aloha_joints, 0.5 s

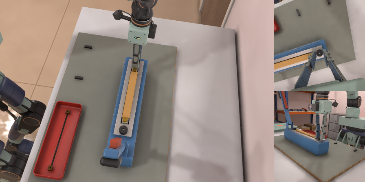R joints -8 44 12 79 -10 58 24, 594 150 126, -1 0 -100, 6 100 0, 29. Torso joints 354. Base. Camera 635 -595 988, -2 58 -82, 99 14 7
[-0.133, 0.766, 0.202, 1.386, -0.167, 1.013, 0.427, 0.21, 0.354, 0.000, 0.000, 0.000]

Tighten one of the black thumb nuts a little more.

[-0.133, 0.766, 0.201, 1.385, -0.167, 1.013, 0.427, 0.13, 0.354, 0.000, 0.000, 0.000]
